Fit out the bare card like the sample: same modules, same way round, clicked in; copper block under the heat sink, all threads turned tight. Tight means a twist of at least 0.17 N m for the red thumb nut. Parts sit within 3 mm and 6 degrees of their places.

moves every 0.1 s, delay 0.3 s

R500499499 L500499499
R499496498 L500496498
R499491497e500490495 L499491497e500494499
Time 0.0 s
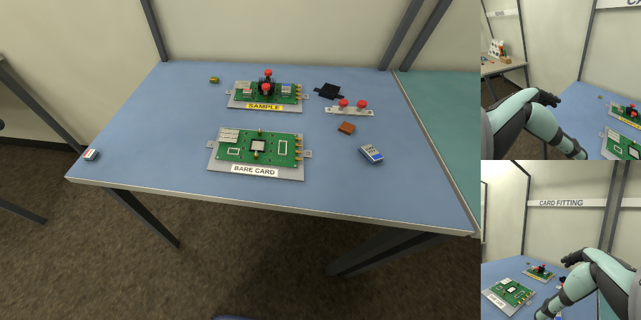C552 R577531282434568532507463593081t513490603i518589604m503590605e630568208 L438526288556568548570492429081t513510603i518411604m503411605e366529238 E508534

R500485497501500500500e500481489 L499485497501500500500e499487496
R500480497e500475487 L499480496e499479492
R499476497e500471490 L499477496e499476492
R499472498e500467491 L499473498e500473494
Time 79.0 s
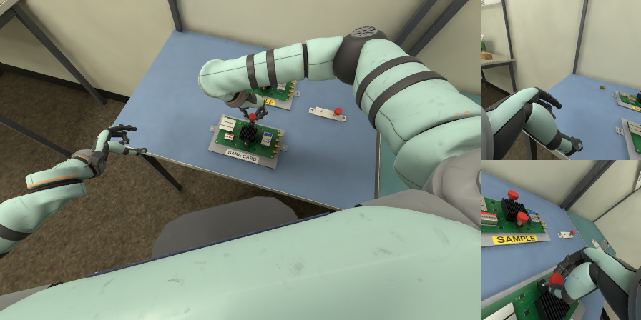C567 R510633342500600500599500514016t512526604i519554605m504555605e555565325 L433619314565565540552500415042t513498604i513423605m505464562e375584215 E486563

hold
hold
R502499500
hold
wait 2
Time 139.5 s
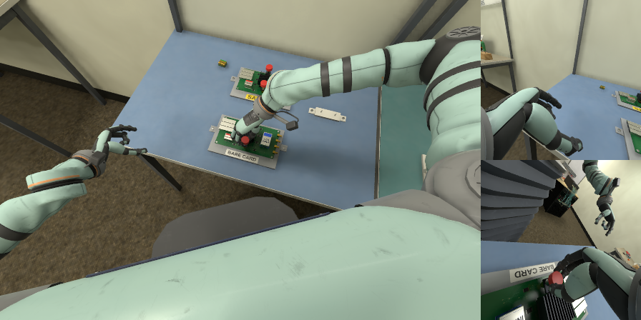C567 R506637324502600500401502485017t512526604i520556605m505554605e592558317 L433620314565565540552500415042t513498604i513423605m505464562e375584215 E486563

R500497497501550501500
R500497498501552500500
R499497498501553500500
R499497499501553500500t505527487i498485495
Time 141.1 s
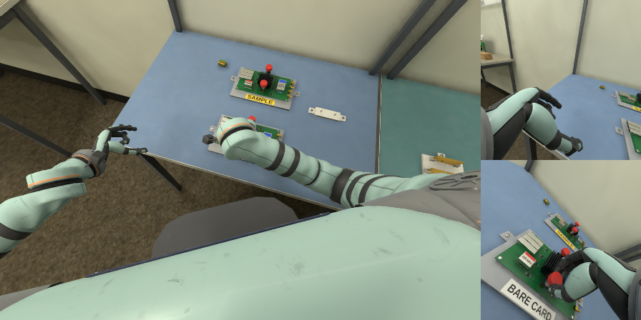C567 R505637323500600500537500593017t512525604i520555605m506554605e565616280 L432620314565565540552500415042t513498604i513423605m505464562e375584216 E486563

R501498499500469500500t500498500i500502500m501502500
R501498500500457500500t500496499i500503500m500503499
R502499500499450500500t501494499i500504500m500504499
R502499499499448500500t501496500i500502500m500503500
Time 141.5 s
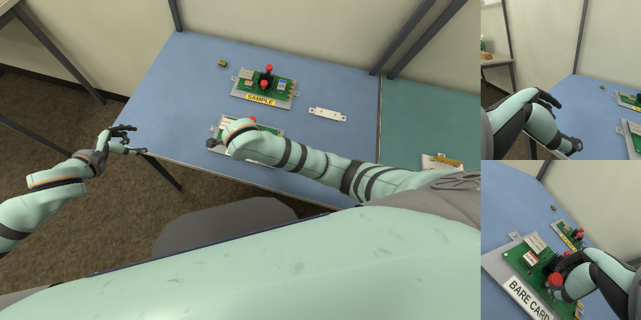C567 R505636323500600500522500598021t512523604i520557605m505556605e571612286 L432620314565565540552500415042t513498604i513423605m505464562e375584216 E486563

R502498499499448501500
R502498499499448501500
R501498500499447501500
R501498500498447501500
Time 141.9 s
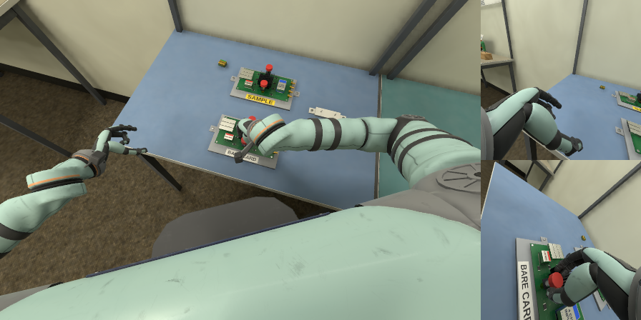C567 R505637323501600500453500588029t512518604i520561605m505560605e591590302 L432620314565565540552500415042t513498604i513423605m505464562e375584215 E486563

R500498501499452501500e485447530
R500497502500458501500
R501497503500459500500
R500498501499455500500
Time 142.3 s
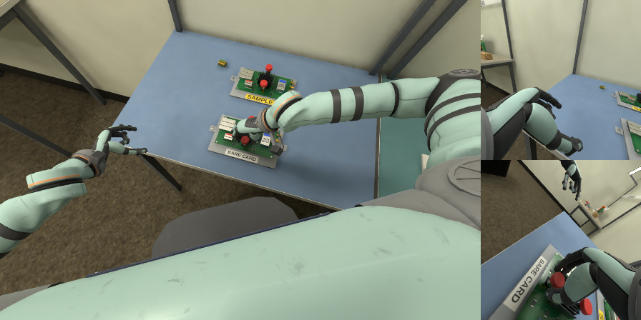C567 R506637323501600500402501518030t513518604i520561605m505561605e595563314 L432620314565565540552500415042t513498604i513423605m505464562e375584215 E486563

R499498499499450500500e475512510
R499498499499448501500
R499498499499448500500
R499498499500447500500e457504512
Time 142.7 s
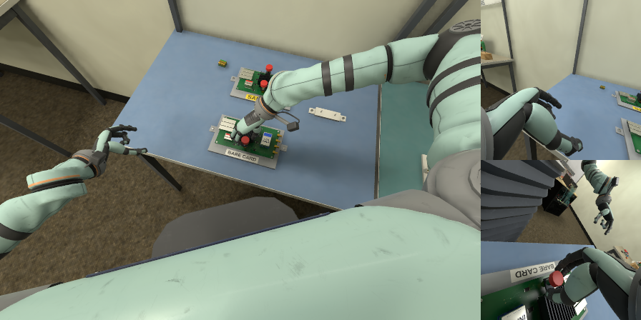C567 R506637324501600500411501454030t513518604i520561605m505561605e586559320 L433620314565565540552500415042t513498604i513423605m505464562e375585215 E486563

R499498499500447500500
R499498499500448499500
R500499498501448499500
R500499499501448499500e460497503
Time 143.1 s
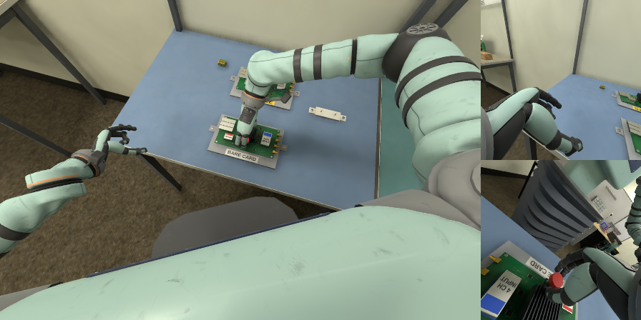C567 R506636323500600500462500408030t513518604i520561605m505561605e573562324 L432619314565565540552500415042t513498604i513423605m505464562e375584215 E486563

R500499499501448499500
R501499499501447500500
R501499500501448500500
R501499499501448499500
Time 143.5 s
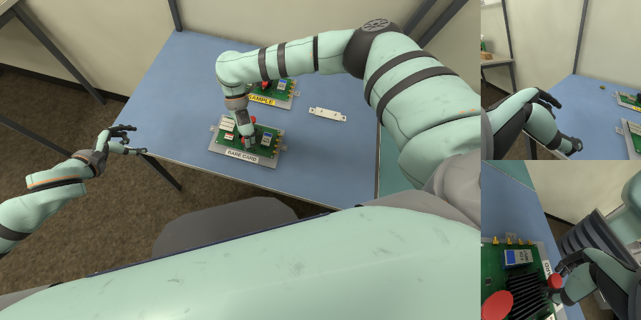C567 R505636323500600499547500412030t513518604i520561605m505561605e553561326 L433619314565565540552500415042t513498604i513423605m505464562e375584215 E486563

R501499499501448499500
R500499499501449500500
R501499499501449501500
R501499499500448501500
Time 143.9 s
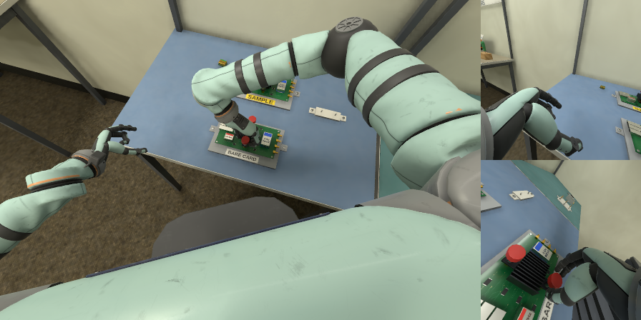C567 R505636323500600499596500473030t513518604i520561605m505561605e546561326 L433620314565565540552500415042t513498604i513423605m505464562e375584215 E486563

R501499498500449500500
R502499498501449500500
R502499499501454500500
R501499499501474500500
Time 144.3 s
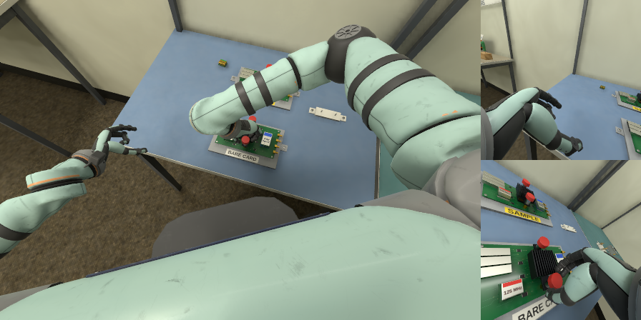C567 R505636323499600499591501541030t513518604i520561605m505561605e550565325 L433620314565565540552500415042t513498604i513423605m505464562e375584215 E486563

R501499499500492500500
hold
hold
hold
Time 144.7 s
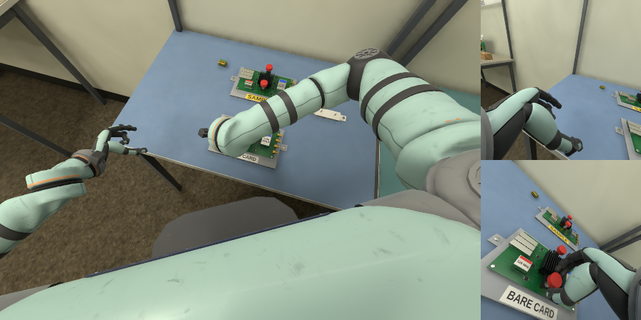C567 R505636323500600500549500587030t513518604i520561605m505561605e561573323 L432619314565565540552500415042t513498604i513423605m505464562e374584215 E486563

Ri500501500
Rt500505500i500496500m500495500
hold
Rm500495500
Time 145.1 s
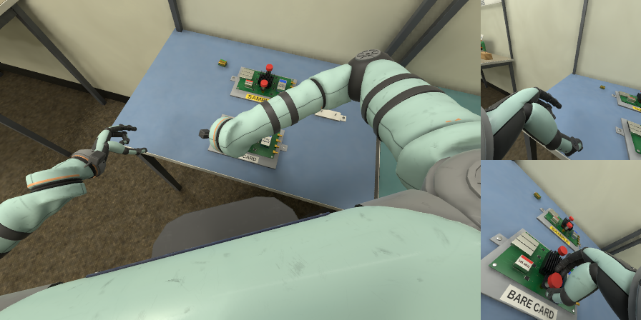C567 R505636323500600500549500587030t513518604i520561605m505561605e562573322 L433620314565565540552500415042t513498604i513423605m505464562e375584215 E486563

Rt500504500i500496500m500496500
Rt500503500i500496500
Rt501511497i499495499m500494498
Rt502523491i499490496m500488494
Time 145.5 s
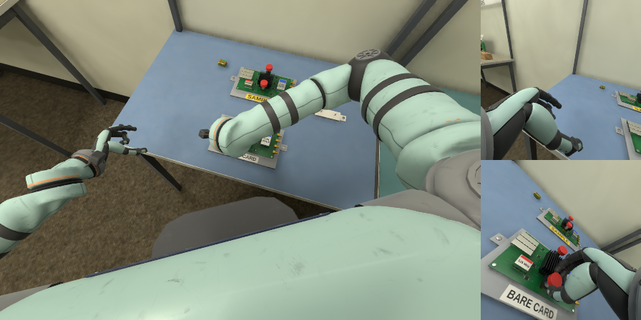C567 R505636323500600500549500587022t513522604i520557605m505556605e562573322 L433619314565565540552500415042t513498604i513423605m505464562e375584215 E486563

Rt504531485i498486494m499484492
R501499499500509501500i498486495
R501499499500522501500t503530486i498485495m499483492
R501499500500535500500
R501499500500544500500
R501499500500550500500
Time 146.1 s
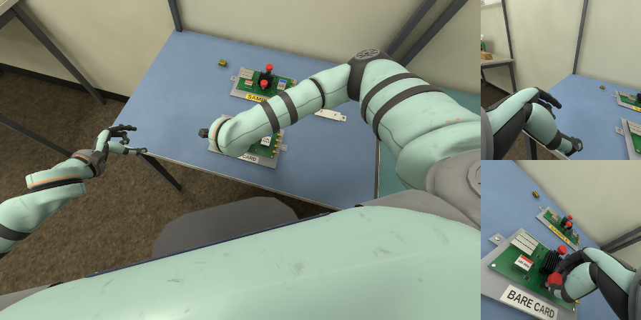C567 R505636323499600500558501581016t513526603i520555604m504554605e558571324 L433619314565565540552500415042t513498604i513423605m505464562e375584215 E486563

R501499500500552500500t503529487i497486495m500484493e481488502
R501499500500552500500t503527489i497488496m500485494
R501499500500551500500t503525490m499486494
R501499500500551500500t504522491i497490497m498488495
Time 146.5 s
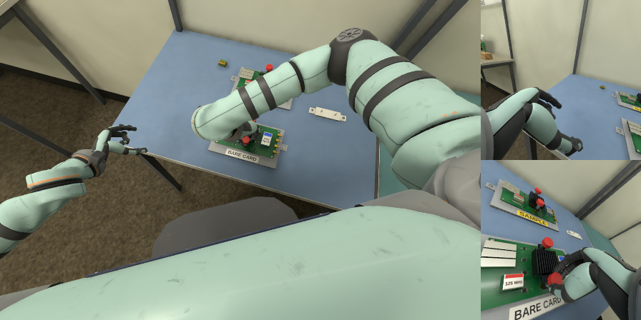C567 R505636323500600500593500536016t513526604i521554604m505554605e549564326 L433620314565565540552500415042t513498604i513423605m505464562e375584215 E486563

R502499500501552501500t504520493i498491498m498489496
R502499500501551501500t504518494i498492498
R502499499500550500500i498491497
R502499499500551500500
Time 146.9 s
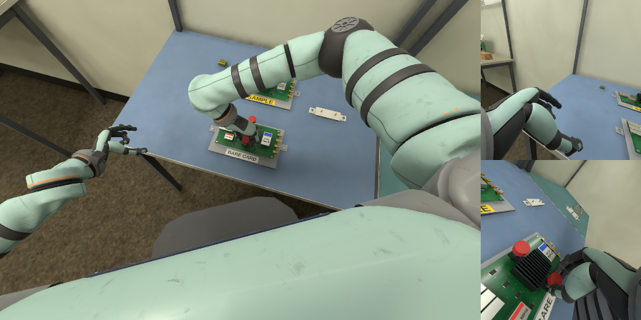C567 R505636323501600500591499459017t511525604i520554605m505554605e547561326 L433619314565565540552500415042t513498604i513423605m505464562e375584215 E486563

R502499500500551501500t503518494i499492497m500491496
R502499500500551501500
R502499500500551500500t503522492i499490497m500490495
R502499499500550500500t504526489i498488496m500487494
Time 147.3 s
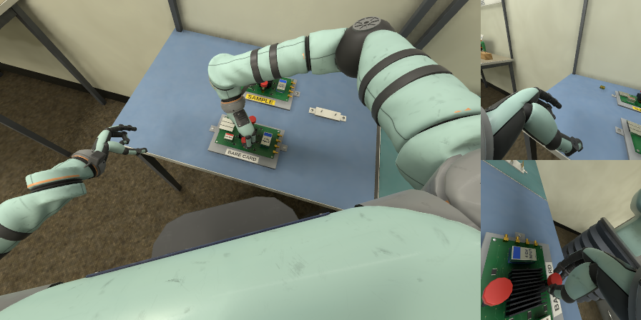C567 R505636323501600500535500406017t513524604i520554605m504553605e557561326 L433619314565565540552500415042t513498604i513423605m505464562e375584215 E486563

R502499499501551501500t504529487i497486495m500485493e541496490
R502499499501551501500
R502499499501551500500
R502500499501547500500
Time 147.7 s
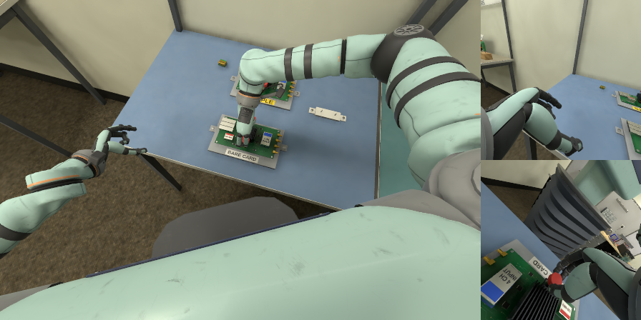C567 R505636323501600500459500409016t513525604i521554605m504554605e574563324 L433619314565565540552500415042t513498604i513423605m505464562e375584215 E486563

R502500499501542500500t503527488
R502500498500539500500e514494494
R501500496500539501500t501525489m501486494e522526481
R501500497500541500500e523546473
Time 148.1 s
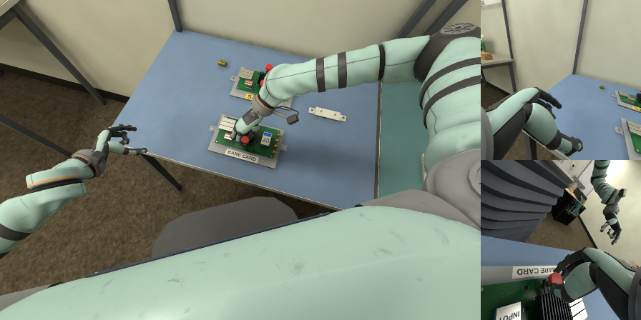C567 R505636324501600500404501471016t514526604i520555605m504554605e589556320 L432619314565565540552500415042t513498604i513423605m505464562e375584216 E486563

R501500498501545500500i499487496m501487494
R501500498502549500500t503524490i499488496
R500499498502551500500t503523491
R500499499501552500500t503521492m499488495
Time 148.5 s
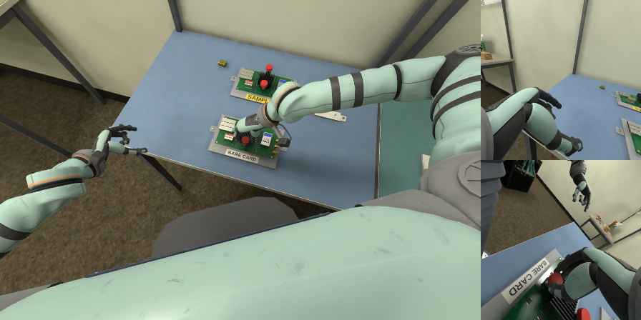C567 R505636323501600498405501532017t512525604i519555605m505555605e597571309 L432620314565565540552500415042t513498604i513423605m505464562e375584215 E486563

R500499499501552500500t503520493i497489497
R500499499501551499500t503519493i497490497e459552477
R500499499501551499500
R499498500502551499500
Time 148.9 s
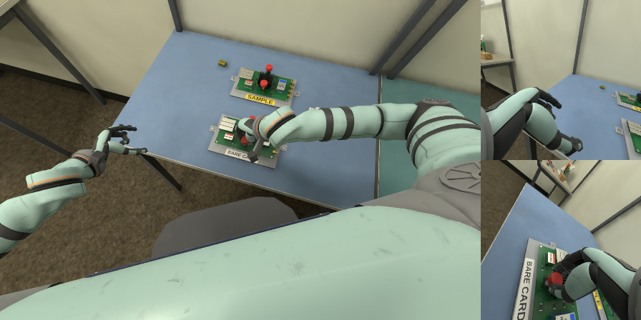C567 R505636323500600498447501585016t512526604i521555605m505555605e593587303 L432620314565565540552500415042t513498604i513423605m505464562e375584216 E486563

R500498499502538499500t503522492i499488497
R501499498501517499500t503524491m501488495
Ri498488496
Rt503522492i498489496
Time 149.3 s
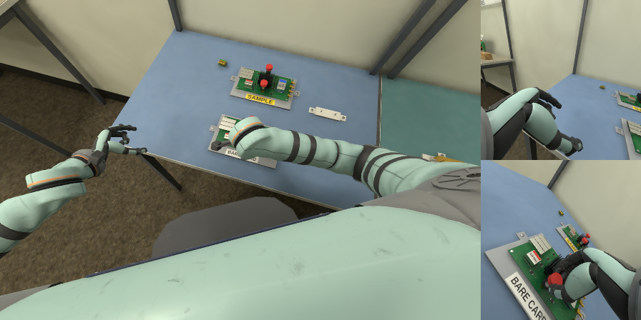C567 R505636323499600499522501597017t512525604i519554605m504554605e572610288 L432619314565565540552500415042t513498604i513423605m505464562e375584215 E486563

Rt502518494i498490497m500490496
R500499499500498499500t501509497i499495498m499495498
R500499499500496499500t500501500i500500501m499500500
R500499499500490500500t500499500i500501500m500501500
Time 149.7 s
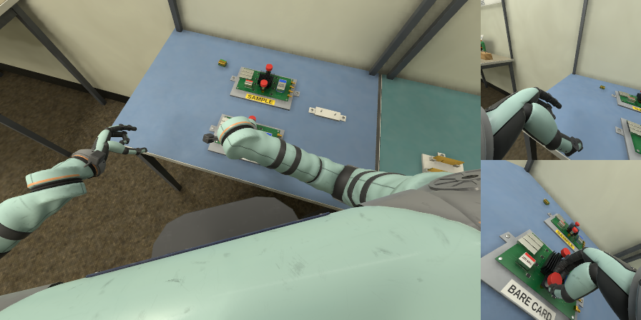C567 R505636323499600500537501593017t513525604i520555605m506554605e565615281 L432619314565565540552500415042t513498604i513423605m505464562e375584216 E486563

R501499499500483500500t500499500i500501500m500502500
R501498500501470500500t500498500i500502500m500502500
R501498500500456500500t500497500i500503500m500503500
R502498500499447500500t500494500i500504500m500504500
